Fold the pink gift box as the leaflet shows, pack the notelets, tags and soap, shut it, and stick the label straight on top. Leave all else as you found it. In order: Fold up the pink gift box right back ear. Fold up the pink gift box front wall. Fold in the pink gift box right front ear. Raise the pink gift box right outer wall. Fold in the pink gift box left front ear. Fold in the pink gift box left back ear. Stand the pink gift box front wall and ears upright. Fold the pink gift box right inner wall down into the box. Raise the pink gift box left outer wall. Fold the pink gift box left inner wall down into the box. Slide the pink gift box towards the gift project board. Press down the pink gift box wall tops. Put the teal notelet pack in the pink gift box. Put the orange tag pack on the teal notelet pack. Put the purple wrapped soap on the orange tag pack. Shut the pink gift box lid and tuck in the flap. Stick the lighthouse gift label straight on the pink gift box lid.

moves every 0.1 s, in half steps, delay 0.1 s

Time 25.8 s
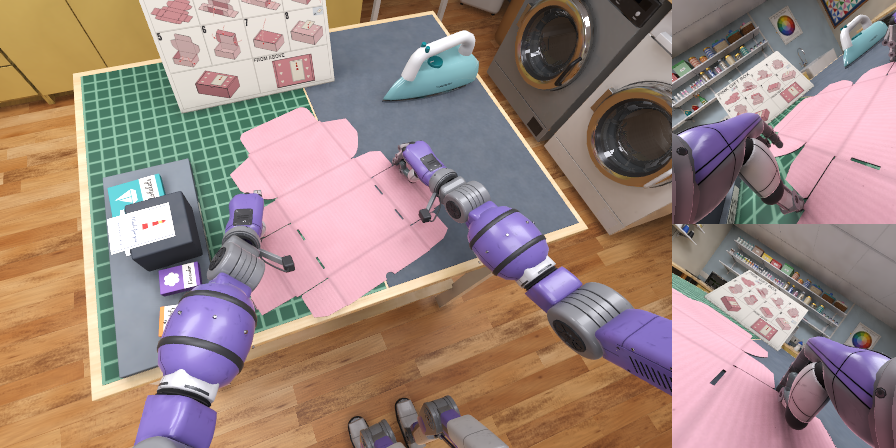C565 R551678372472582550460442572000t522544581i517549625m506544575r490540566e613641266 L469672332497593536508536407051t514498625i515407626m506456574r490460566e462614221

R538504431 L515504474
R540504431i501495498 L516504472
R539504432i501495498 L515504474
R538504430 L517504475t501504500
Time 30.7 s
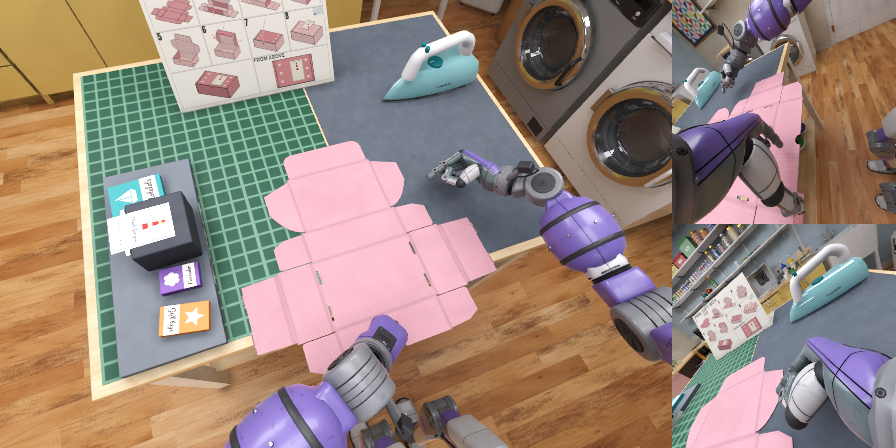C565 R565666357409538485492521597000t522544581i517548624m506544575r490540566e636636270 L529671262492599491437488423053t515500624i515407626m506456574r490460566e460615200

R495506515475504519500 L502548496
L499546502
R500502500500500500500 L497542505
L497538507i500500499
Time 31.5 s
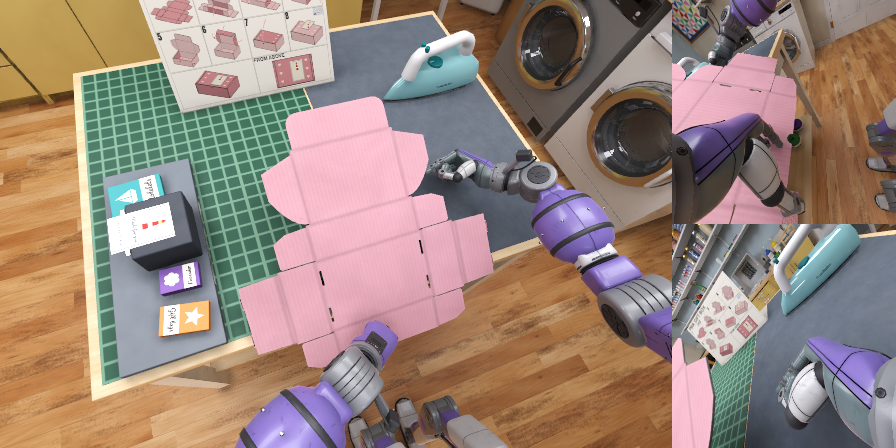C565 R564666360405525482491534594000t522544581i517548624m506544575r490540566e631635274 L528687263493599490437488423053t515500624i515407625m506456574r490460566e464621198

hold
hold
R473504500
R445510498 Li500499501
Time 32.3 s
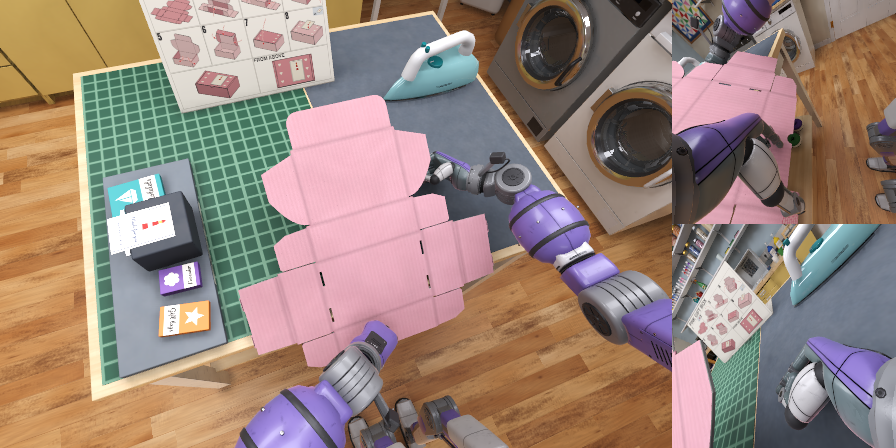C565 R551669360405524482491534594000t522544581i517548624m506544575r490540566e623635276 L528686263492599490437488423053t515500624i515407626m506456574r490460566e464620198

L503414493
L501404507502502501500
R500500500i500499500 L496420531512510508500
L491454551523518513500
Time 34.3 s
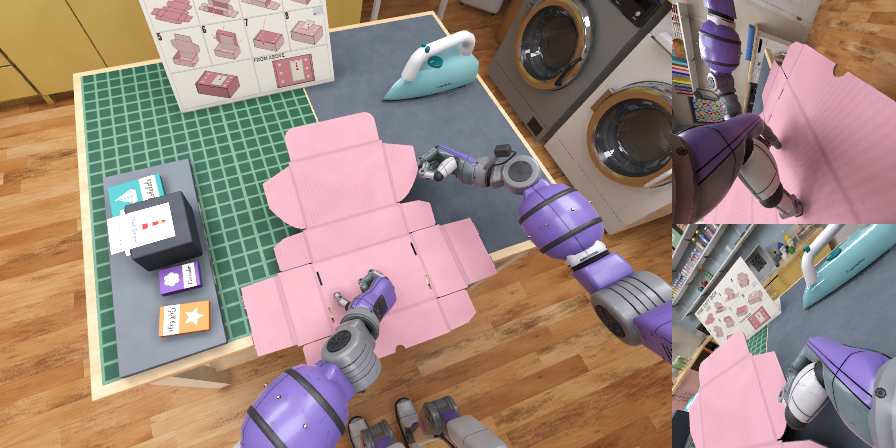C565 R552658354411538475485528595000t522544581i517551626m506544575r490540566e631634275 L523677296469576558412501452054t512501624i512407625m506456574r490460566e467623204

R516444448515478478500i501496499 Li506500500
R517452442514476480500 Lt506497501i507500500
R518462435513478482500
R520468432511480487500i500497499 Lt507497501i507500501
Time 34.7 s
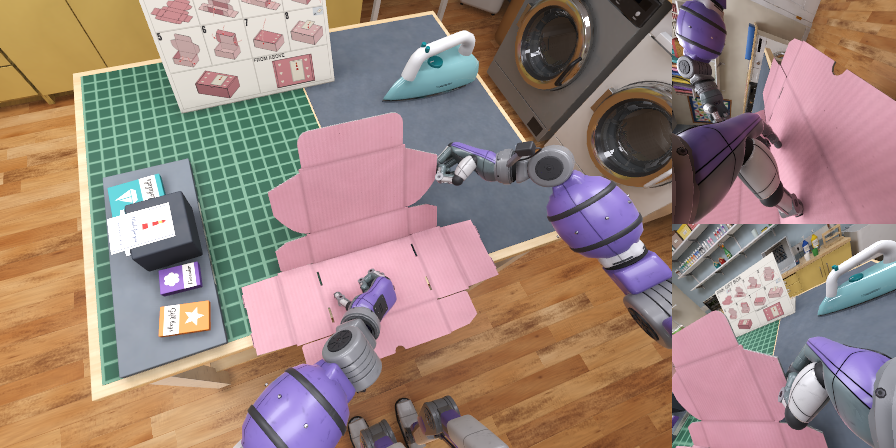C565 R557648342423554467475521595000t522544581i517550625m506544575r490540566e643631273 L523677296469576558412501452054t512501624i514406624m506456574r490460566e467623204

R521482428510482494500i500496498
R522490426508484497500i501494498 Lt507497501
R520502425508486497500t500500499i501494498 Li505501501
R520512425506486496500i501492498 Lt507496500
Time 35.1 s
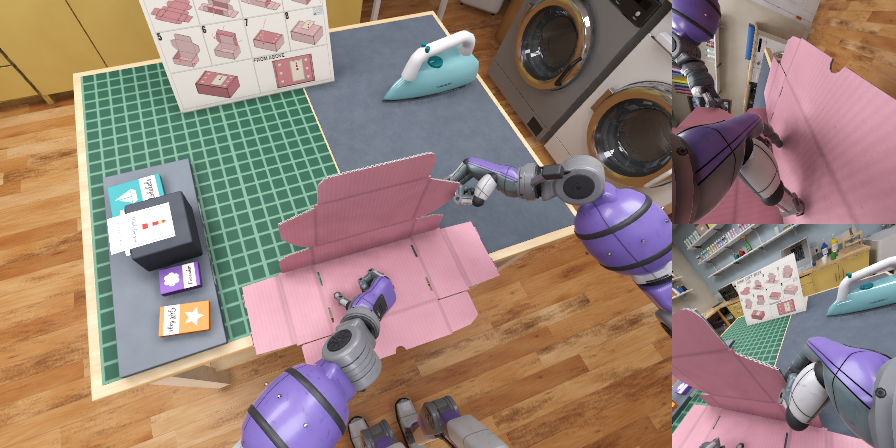C565 R562646327428559464466515593000t521543581i516555627m506544575r490540566e653631266 L522677296469576558412501452054t513501625i515406625m506456574r490460566e467623204

R520526427506484496500i501490497 Li505501501
R516534434506486496500t501502499i501489497 Lt508496500
R509530453i502489497
R504524473499496497500t502503498i502489496
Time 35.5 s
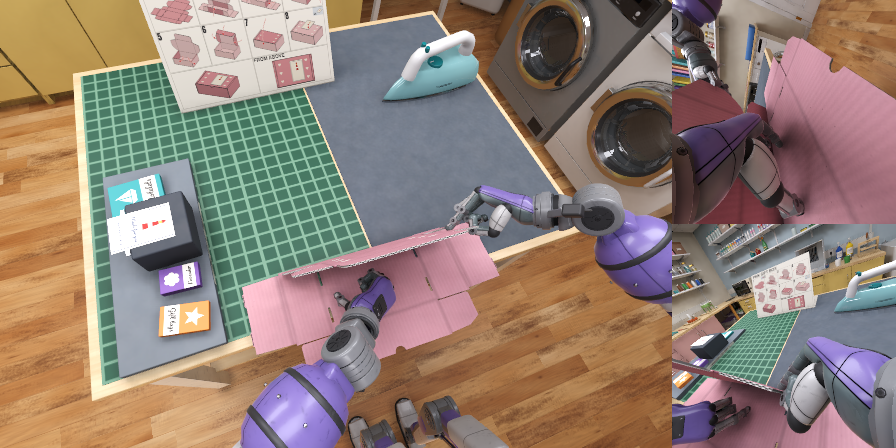C565 R567650314432562462459511591000t519542582i516554626m506544575r490540566e661630257 L522677296469575558412501452054t514501624i515406625m506456574r490460566e466623204

R499516488i502487496 Lt508495501i504501501
Rt503504497 Lt509495501
Ri502486495
Lt509495501
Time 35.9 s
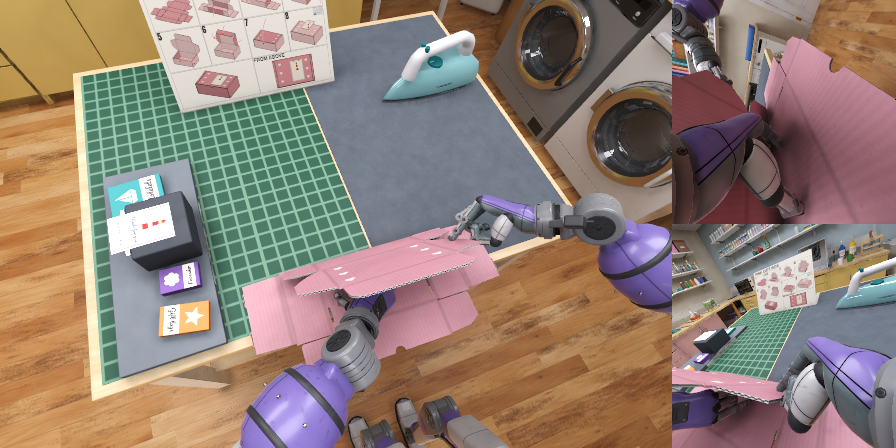C565 R567651312432562461458511590000t519542581i517551626m506544574r490540566e662630256 L522676296469575558412501452054t514501624i515406625m506456574r490460566e466623204

Rt504505497i502486494 Lt509494501
Ri502487495 Li504501501
Rt500501500i501493497 Lt510494501
R497498512t499499501i500497499 Li504502501
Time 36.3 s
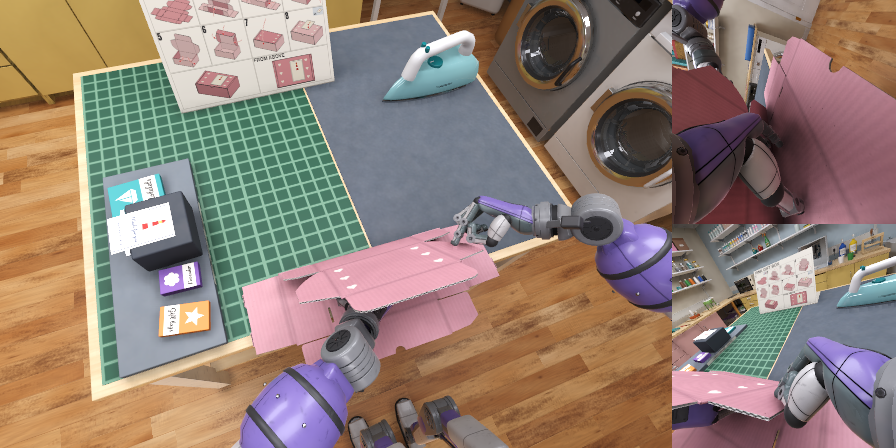C565 R566652312433563461458512590000t522545580i520542623m506544574r490540566e661630256 L522676296469575558412501452054t514500624i515406626m506456574r490460566e466623204

R484480552495508502500i499495497
R469464596489516504500 Lt506495501i502501501
R465468610488518503500i500497499 Lt502493501i500505501m500500499r500500499
R468490598489516504500i499506503 Lt501489501i500509501m500500497r500500497
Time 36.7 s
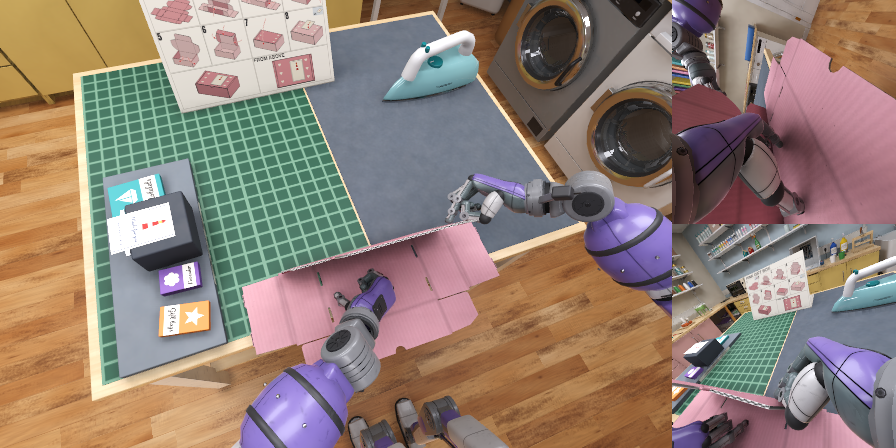C565 R561646328428559463466517592000t521544580i519539621m506544574r490540566e652630267 L522677296470576558412501453054t513500624i514406626m506456574r490460566e466623204

R471510588488518506500i499505502 Lt502483501i501514501
R473524584489520510500t499500500i499505502 Lt504480500i503518500m500500497r500500497
R475540579486524515500i499504501 Lt505485500i503516501m500500497r500500497
R481552575485524517500 Lt505494500i503511500m500500497
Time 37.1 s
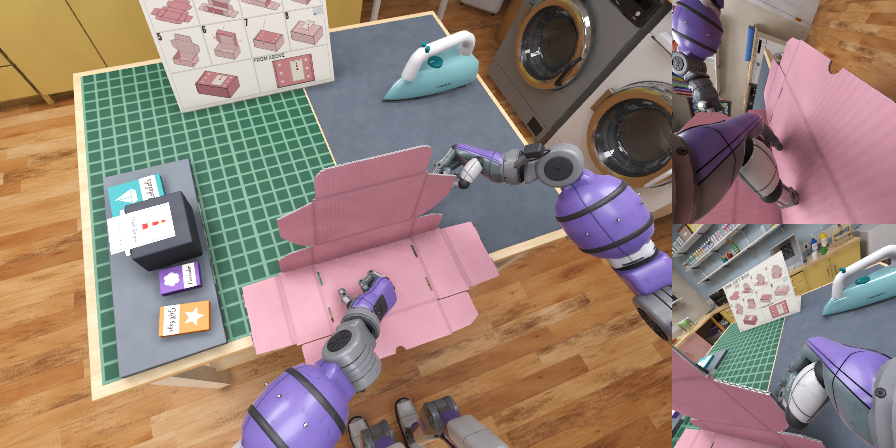C565 R555650345420550467476524594000t521544580i518547624m506544574r490540566e640631275 L523677296470576558412501453036t511486625i513414626m506456570r490460562e467623204

R512546568493510501500 Lt504502500i502504500m500500497r500500497
R543534558501492479500 Lt504506500i502501500m500500497r500499497
R555530538505482462500 Lt504508500i502499500m500500497
R548536510505480458500i500502501 Lt504509500i502498500m500499498r500499499
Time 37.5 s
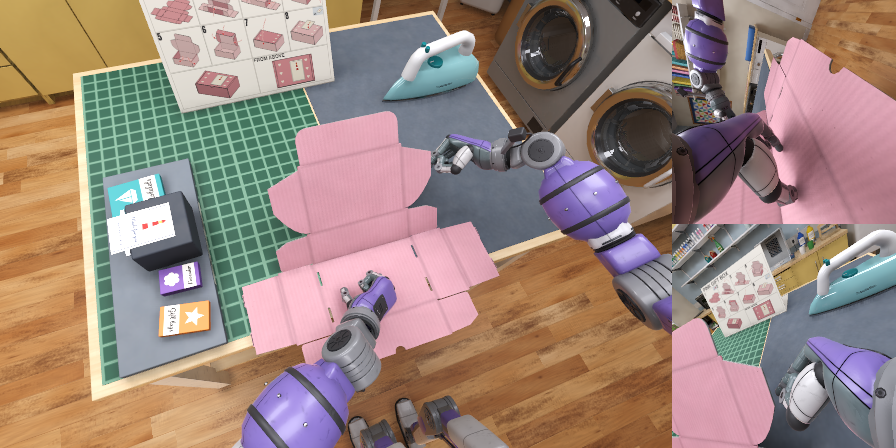C565 R561658357426557465477528593000t520544580i518545624m506544574r490540566e635626283 L523677296470576558412501453037t511487624i513414626m506456566r490459559e467623204

R538544481506478456500 Lt504509500i502497500m500500501r500500501
R528544465505480458500 Li502497500m500500503r500500502
R516530472503486470500t501500500 Lt504506500i502497500m500501504r500500503
Lt504505500i502497500m500500503r500501503
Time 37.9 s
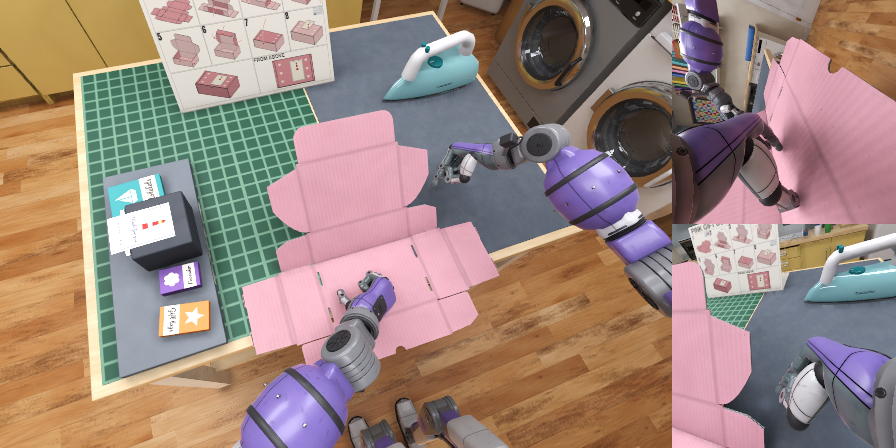C565 R569667351449576459473532591000t521544580i518547624m506544574r490540566e638624284 L523677296470576558412501453044t511493624i513412625m506456568r490459560e466623204

Li502496500m500500503r500501503
Lt504504500
Lm500500502r500500502
Lt504504500
Lm500500501
R497502501 Lm500500501
hold
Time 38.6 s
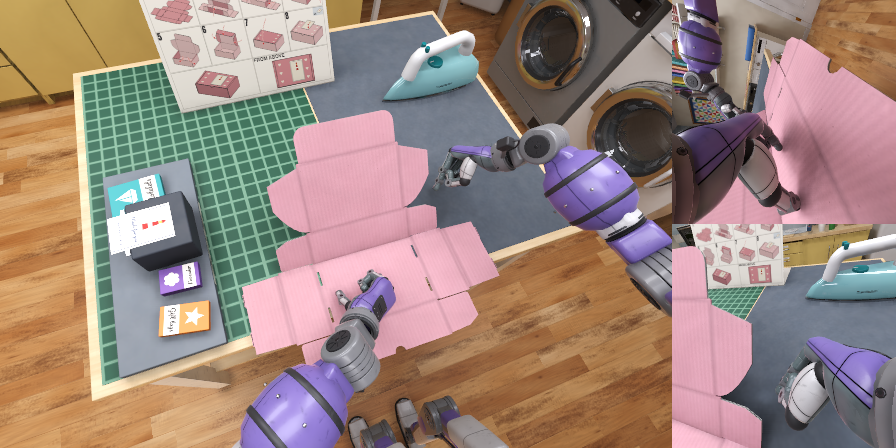C565 R569667351450576458473532591000t521544580i518547624m506544574r490540566e638624285 L522677296470576558412501453047t511496624i512412625m506456572r490460564e466623204

Lr500500501
hold
hold
R491516482499502497500 L497510501487498496500
R480530464498506495500 L496508503478498491500
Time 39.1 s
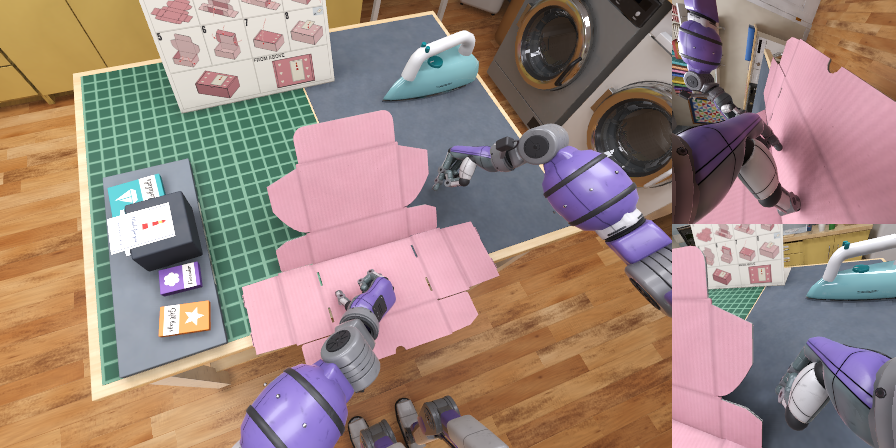C565 R568668350451576459473532591000t521544580i518547624m506544574r490540566e638624284 L522677296471577556412501452048t511496624i512411625m506456573r490459565e466622205

R461528461498504495500 L496508505474498490500
R451512472499502497500 L494510504476500491500
R470496474 L494510504475500488500
R502482477496502503500 L494510504475498488500
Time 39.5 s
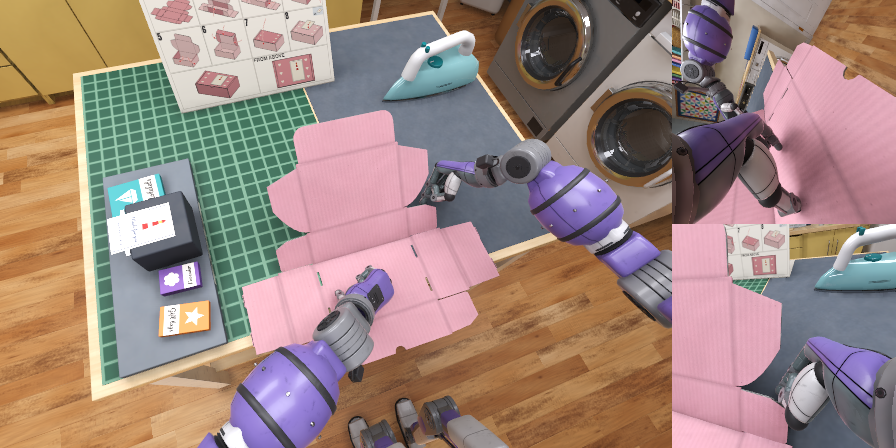C565 R560671343451577459476533591000t521544580i518547624m506544574r490540566e636627282 L522677296476586546412501453049t511497624i512410625m506456573r490459565e464619210

R518476471496504509500 L494510504474498490500
R518478467494506513500 L494512504474500490500
R511484463496504509500i499500500 L495512502474500490500
R502486463 L495514502474498490500
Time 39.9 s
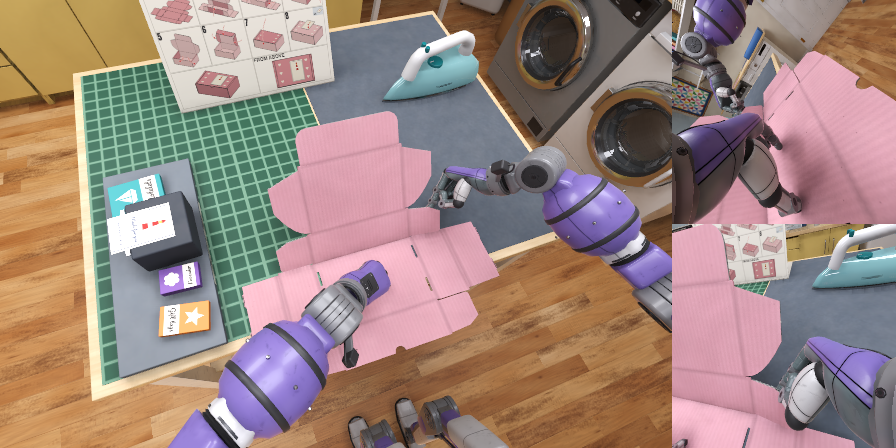C565 R563666336445573459477534591000t521544580i517549625m506544574r490540566e644629276 L522676297485594529412501452049t512497624i513410625m506456573r490459565e461613218

R494488466504496502500 L495514502475498488500
R487488467506492501500 L495514502476500490500
R481488471511488501500 L495514502474500490500
R475488474515486501500i500498499 L495516502475500488500
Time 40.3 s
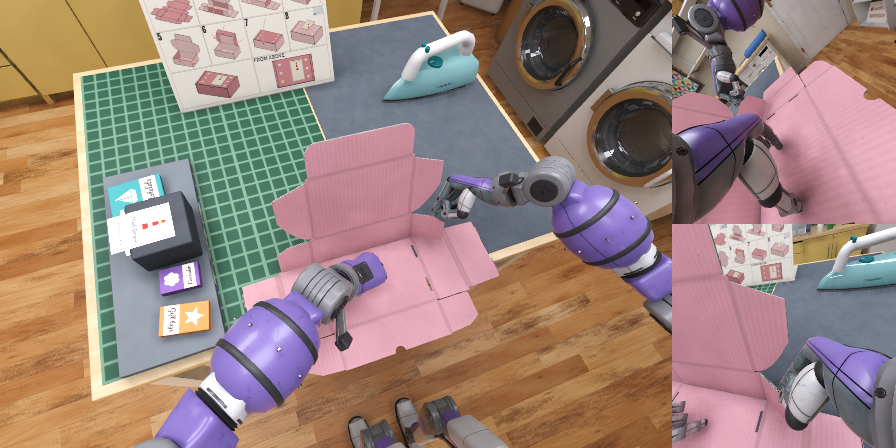C565 R562664330446574459474531591000t521544580i517549625m506544574r490540566e646630273 L522676297492598517412501452050t512498624i513410625m506456573r490459565e461612221

R470492479517486502500 L495516502474500490500
R467494482519484502500 L496516500476500490500
R464496487524480496500i499500500 L496516498
R461500492533478491500i500501501 L499516497492500498500
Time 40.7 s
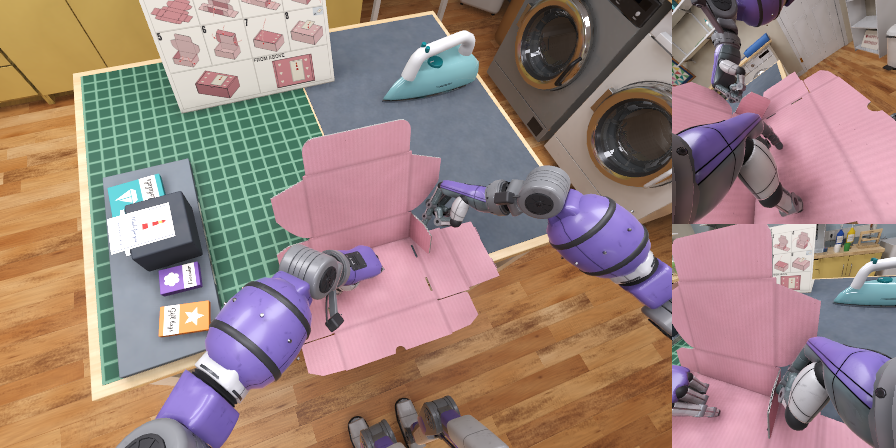C565 R556662325450579464464519591000t521544580i517548624m506544574r490540566e646631272 L521676298500600502412501452050t513498624i514410625m506456573r490459565e462611226

R458502495537476489500
R458506500537474487500i500497499
R460510505537474482500i500498499
R460516510536472475500
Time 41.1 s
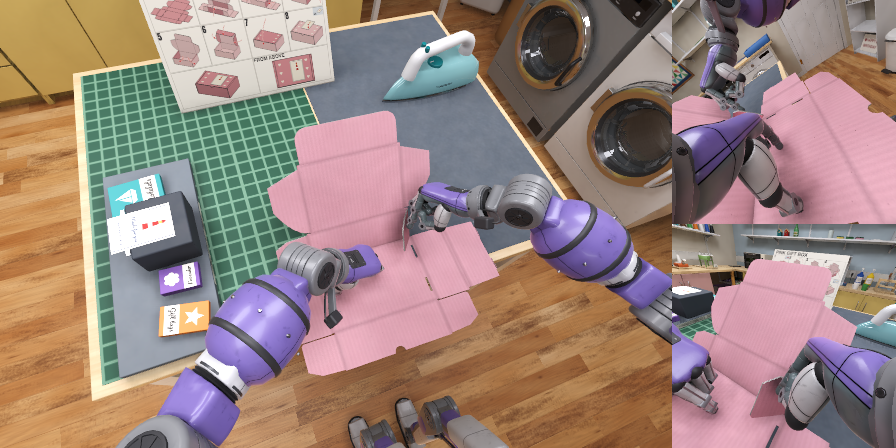C565 R548663325463590479448499585000t521544580i517546624m506544574r490540566e642631273 L521676298501600501412501452050t513498624i514410625m506456573r490459565e463611227

R461520512534470470500
R465520512532472471500i500501500
R476516508521482479500
R491508505i499502501
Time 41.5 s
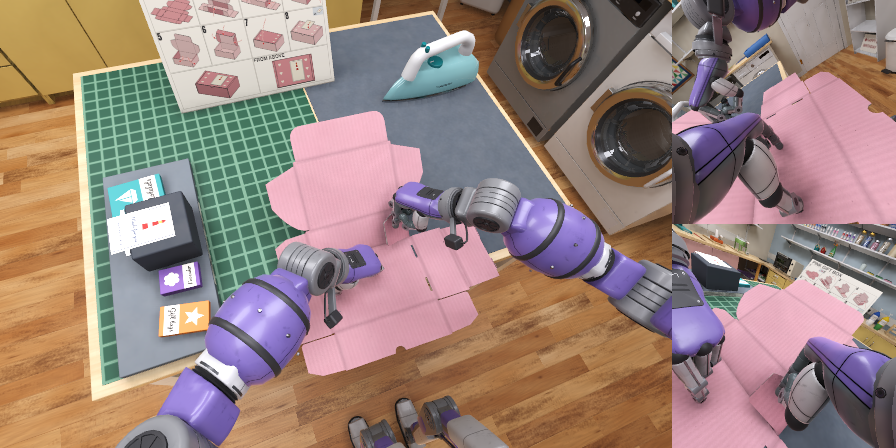C565 R541667328486599497431492572000t521543580i518544623m506544574r490540566e632630279 L521676298501600501412501452050t513498624i514410625m506456573r490459565e463611227

hold
Ri499503501
Ri499504501
Ri499504501
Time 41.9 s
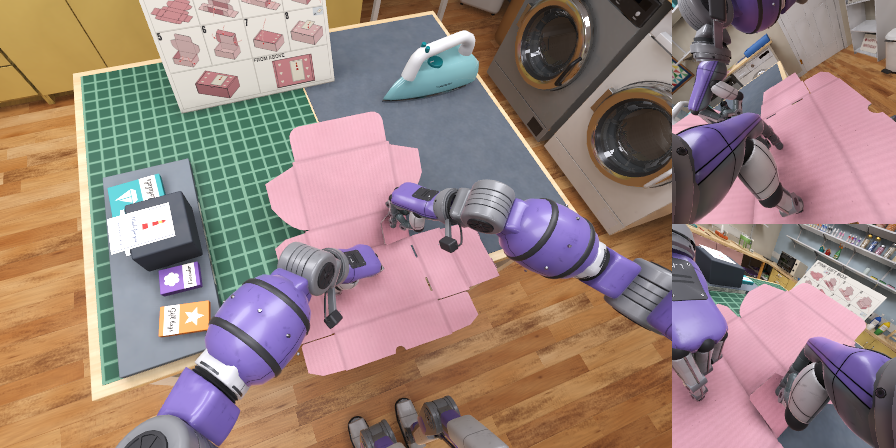C565 R541668328486599497430492571000t521544580i518545624m506544574r490540566e632630279 L521676298501600501412501452050t513498624i514410625m506456573r490459565e463611227

hold
Ri499505502
Re492510489
Ri499505502e481524475
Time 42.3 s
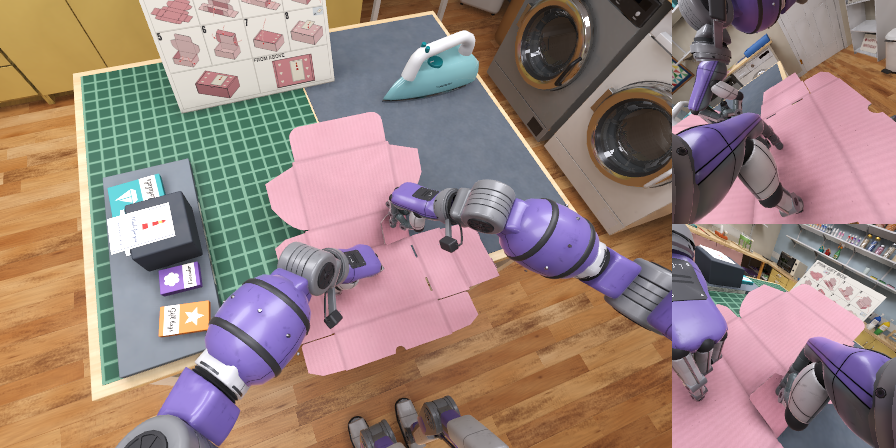C565 R541668328486599497430492571000t521544580i517547624m506544574r490540566e632631279 L521676298501600501412501452050t513498624i514410625m506456573r490459565e463611227

R497502501i499505501e472532466
Ri499504501e467534462
R515492496487510514500i499502501e491526463
R538478490465524532500e525518461
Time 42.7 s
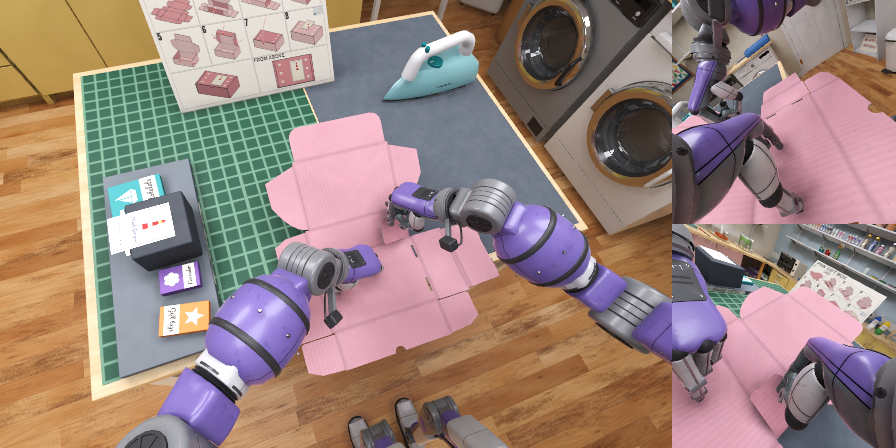C565 R542667328483598494432492573000t521544580i517551626m506544574r490540566e627637271 L521676298501600501412501452050t513498624i514410625m506456573r490459565e463611227

R561474489446534538500i500499500
R573480495432540534500
R585474490461518521500i500499500
R593458478511488510500i500498499
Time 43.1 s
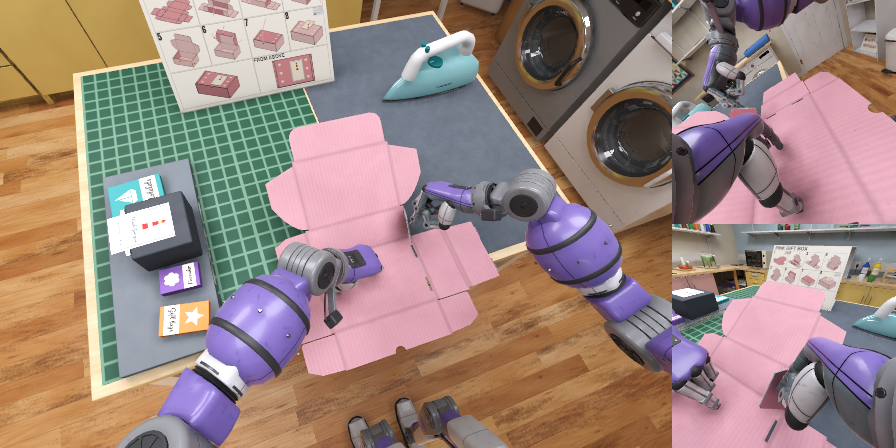C565 R553662325458585468451508587000t521544580i517550625m506544574r490540566e634638267 L521676298501600501412501452050t513498624i514410625m506456573r490459565e463611227

R583456456542476505500
R563468435548478506500 L499516493
R535488408548482510500
R505504389547488514500i500502501e552502361
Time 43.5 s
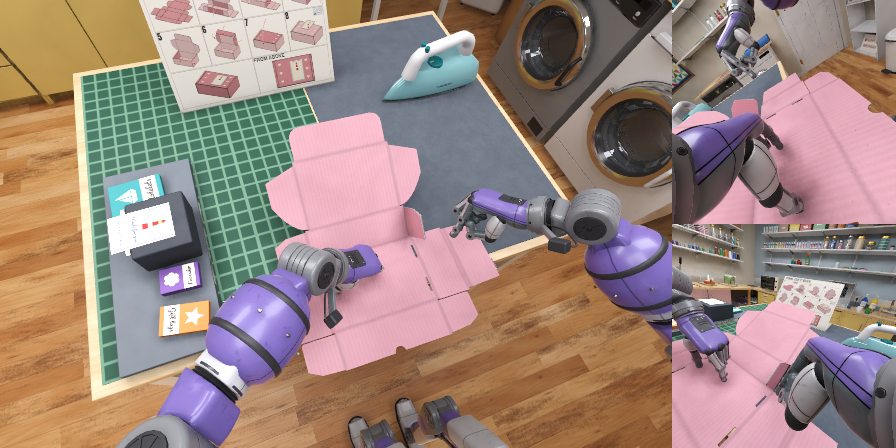C565 R570654312456589489439479576000t521544580i518545624m506544574r490540566e657635249 L521676298501600501412501452050t513498624i514410625m506456573r490459565e463611227

R490516373548490516500e536498342
R487516374548492516500
R484522377547492518500
R480526381546494520500
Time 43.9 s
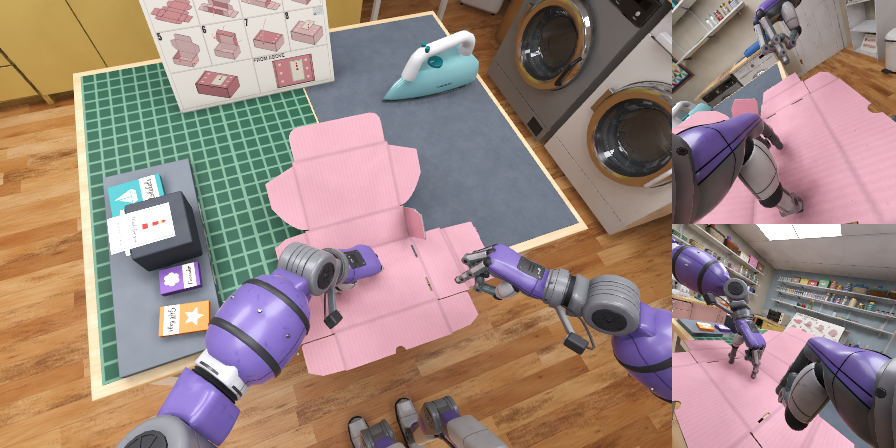C565 R568657291447584512439452563000t521544580i518547624m506544574r490540566e663634225 L521676298500600501412501452050t513498624i514410625m506456573r490459565e463611227

R469542390545498522500
R458558398544504524500
R450570407541506524500
R447574412541506526500
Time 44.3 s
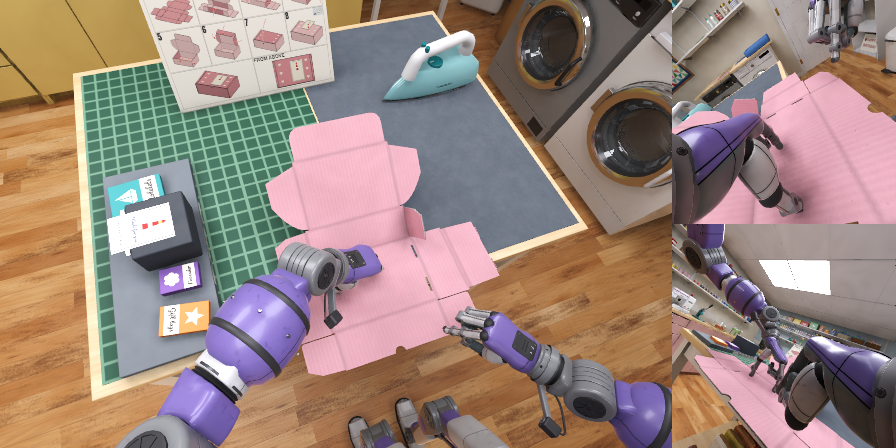C565 R559667267434564540450423541000t521544580i518548624m506544574r490540566e665629209 L521676298500600501412501452050t513498624i514410625m506456573r490459565e463611227

R452576439537506529500
R457580470532506531500
R463578493527506531500e402564546
R475550501516504521500e430542539
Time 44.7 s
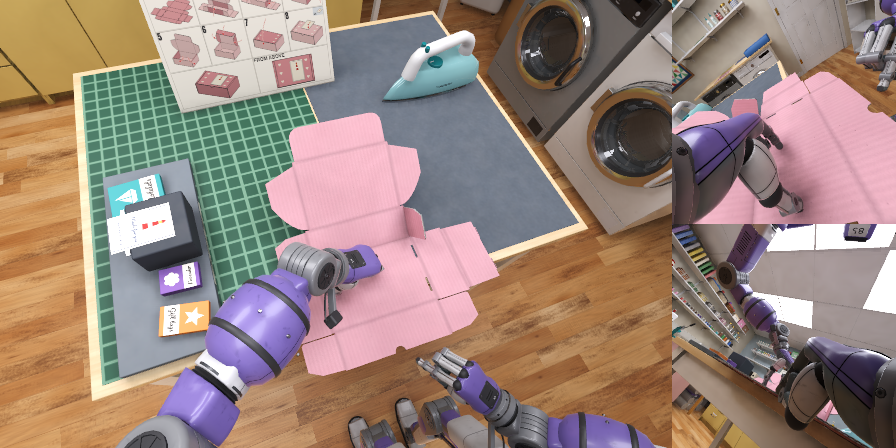C565 R550682259426537556470407522000t521544580i518548624m506544574r490540566e648641214 L521676298500600501412501452050t513498624i514410625m506456573r490459565e463611227

R489522504
hold
hold
hold
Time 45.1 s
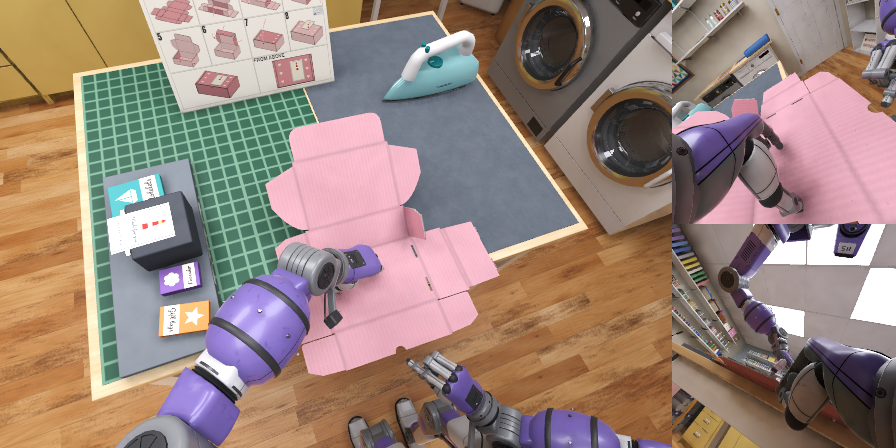C565 R549685259425532558474405520000t521544580i518548624m506544574r490540566e644643217 L521676298500600501412501452050t513498624i514410625m506456573r490459565e463611227

hold
R492502521
R484504541
R481500553
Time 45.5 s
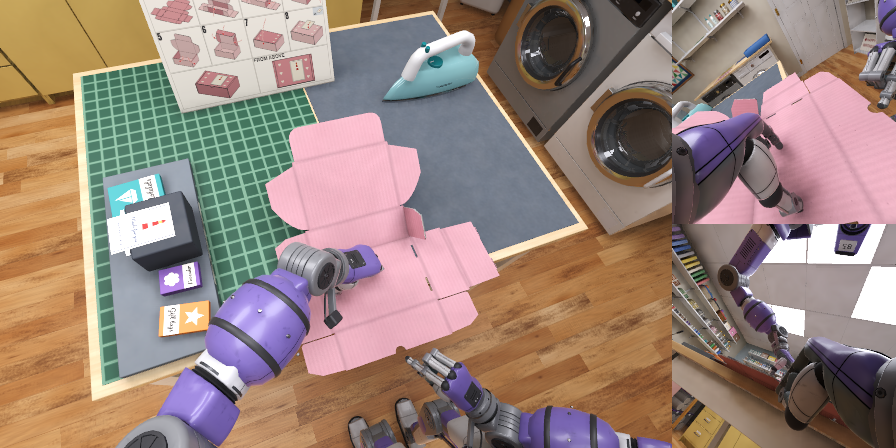C565 R547685263425532558474405520000t521544580i518548624m506544574r490540566e643644219 L521676298500600501412501452050t513498624i514410625m506456573r490459565e463611227

R485494546
R491478527497498496500
R496464513493494492500
R497456507487488485500i499504501r500501502
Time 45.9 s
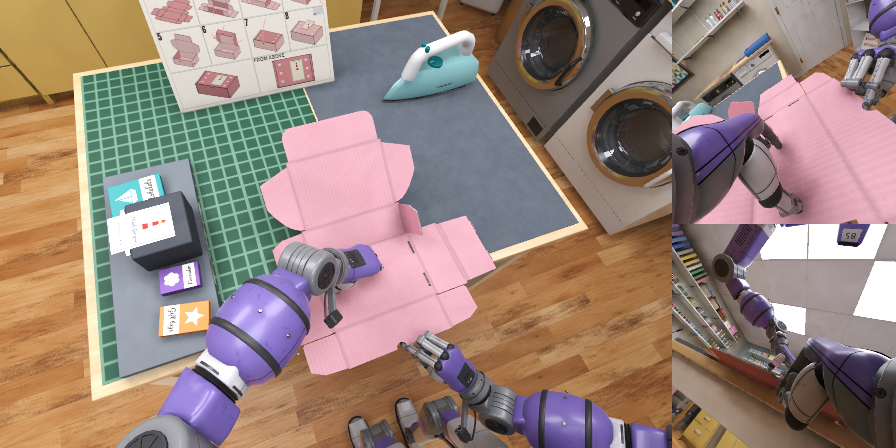C565 R546681268425536556471407521000t521544580i518545623m506544574r490540564e646643221 L521676298500600501412501452051t512498624i513408625m506456573r490459565e463611227

R495454511484482477500
R494452517482480473500r500501503
R494452522481480471500i498507502
R490454526483482470500i498508503
